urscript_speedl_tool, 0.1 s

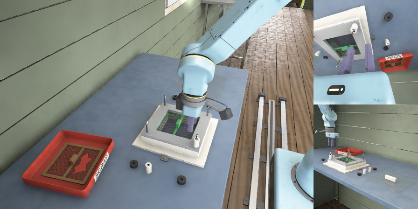R 97 438 505, 0 100 0, -38 0 -92, 28. Base. Camera 585, 0 58 81, 100 0 0

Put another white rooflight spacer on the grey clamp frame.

speedl(in_tool([-0.192, 0.190, 0.012, 0.00, 0.00, 0.00]), a=5)
rq_move(157)
set_base([0.000, 0.000, 0.00])
